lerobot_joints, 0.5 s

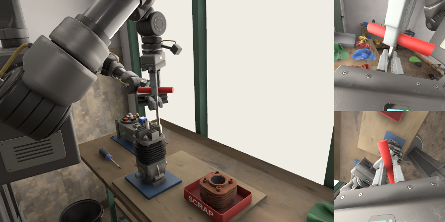R joints 133 1 -107 106 -61 37 62, 417 2 369, 0 0 -100, -68 -73 0, 19. L joints 85 40 -110 117 12 27 -106, 414 -7 322, -22 -97 0, -97 22 0, 10. Torso joints 821. Base. Camera 98 -724 565, 41 85 -32, 89 -46 -6
{"right_j1.pos": 133.4, "right_j2.pos": 0.7, "right_j3.pos": -106.6, "right_j4.pos": 106.5, "right_j5.pos": -61.1, "right_j6.pos": 37.0, "right_j7.pos": 62.0, "right_grip.pos": 17, "left_j1.pos": 84.5, "left_j2.pos": 39.6, "left_j3.pos": -110.5, "left_j4.pos": 116.8, "left_j5.pos": 12.4, "left_j6.pos": 26.6, "left_j7.pos": -106.0, "left_grip.pos": 9, "t1.pos": 821.2, "forward.pos": 0.0, "left.pos": 0.0, "turn_left.pos": 0.0}

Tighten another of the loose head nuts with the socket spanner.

{"right_j1.pos": 133.0, "right_j2.pos": 0.8, "right_j3.pos": -106.6, "right_j4.pos": 106.8, "right_j5.pos": -61.0, "right_j6.pos": 36.5, "right_j7.pos": 62.2, "right_grip.pos": 57, "left_j1.pos": 84.5, "left_j2.pos": 39.6, "left_j3.pos": -110.5, "left_j4.pos": 116.7, "left_j5.pos": 12.4, "left_j6.pos": 26.7, "left_j7.pos": -106.0, "left_grip.pos": 6, "t1.pos": 821.3, "forward.pos": 0.1, "left.pos": 0.0, "turn_left.pos": 0.0}
